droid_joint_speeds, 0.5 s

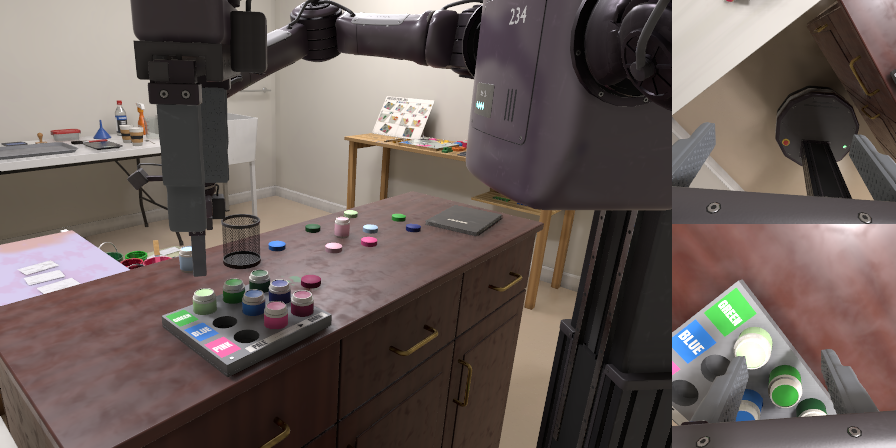R joints 96 34 -114 84 -69 7 130, 538 -198 97, 1 0 -100, 17 -98 0, 60. L joints -31 138 44 110 -76 38 146, 449 246 342, 0 0 -100, 0 -100 0, 110. Torso joints 842. Base. Camera 392 587 429, -10 -94 -32, -99 10 3

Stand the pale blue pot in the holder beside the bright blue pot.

[0.05, 0.19, -0.20, -0.44, 0.07, 0.22, -0.58, 0.46, 0.01, 0.00, 0.00, 0.00, 0.00, 0.00, 0.00, 0.00, -0.002, 0.000, 0.000, 0.000]
